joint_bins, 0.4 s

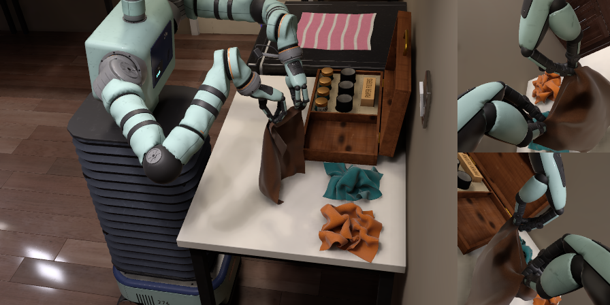R joints 55 62 -23 127 100 -116 87, 468 -205 232, 1 0 -100, 98 21 1, 0, tips 11 38 102, 17 43 104, 4 45 105. L joints 92 20 -56 79 93 -84 45, 520 -132 231, 0 0 -100, -58 81 0, 0, tips 14 -36 103, 18 -47 105, 3 -45 104. Torso joints 241. Base. Camera 714 -1374 1087, -24 74 -62, 97 23 -10

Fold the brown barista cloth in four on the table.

108 118 117 150 104 129 143 0 128 128 128 128 128 128 128 128 128 106 142 119 167 108 134 146 0 128 128 128 128 128 128 128 128 128 129 128 128 128
